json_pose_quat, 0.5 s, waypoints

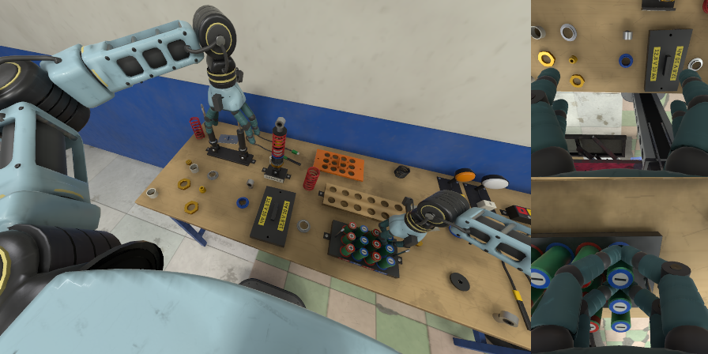R 416 -299 858, 0 0 -100, -2 -100 0, 0, tips 19 -4 131, 19 7 131, -19 6 131, -19 -5 131. L 470 238 1116, 0 0 -100, 0 -100 0, 112, tips 19 66 131, 19 -66 131, -19 -66 131, -19 66 131. Base. Camera 123 23 1447, 55 19 -81, 32 -95 0
{"right": {"position": [0.416, -0.299, 0.858], "rotation": [0.001, -1.000, 0.008, 0.001], "gripper": 0.000, "thumb": [0.019, -0.004, 0.131], "index": [0.019, 0.007, 0.131], "middle": [-0.019, 0.006, 0.131], "ring": [-0.019, -0.005, 0.131]}, "left": {"position": [0.470, 0.238, 1.116], "rotation": [0.000, -1.000, 0.000, 0.001], "gripper": 0.112, "thumb": [0.019, 0.066, 0.131], "index": [0.019, -0.066, 0.131], "middle": [-0.019, -0.066, 0.131], "ring": [-0.019, 0.066, 0.131]}, "base": [0.000, 0.000, 0.000]}

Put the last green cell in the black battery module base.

{"right": {"position": [0.415, -0.298, 0.855], "thumb": [0.019, -0.008, 0.130], "index": [0.019, 0.007, 0.129], "middle": [-0.019, 0.006, 0.129], "ring": [-0.019, -0.006, 0.129]}, "left": {"position": [0.470, 0.237, 1.120], "gripper": 0.091, "thumb": [0.019, 0.053, 0.131], "index": [0.019, -0.053, 0.131], "middle": [-0.019, -0.053, 0.131], "ring": [-0.019, 0.053, 0.131]}}
